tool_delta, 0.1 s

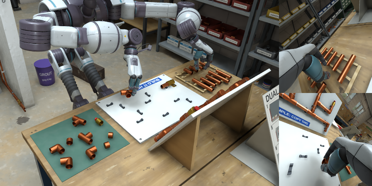R -6 718 1054, -12 99 -9, 16 -7 -98, 10, tips 22 36 153, 24 76 155, 9 56 79. L 383 715 1311, 0 100 0, -98 0 -21, 14, tips 21 -34 153, 23 -82 155, 9 -54 93. Base. Camera 1607, 2 57 82, 100 -4 0

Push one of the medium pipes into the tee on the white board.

R547471490500499484490t502517495i502483494m500500500 L488457501501500481499t500500500i500500500m500500500 B500500500
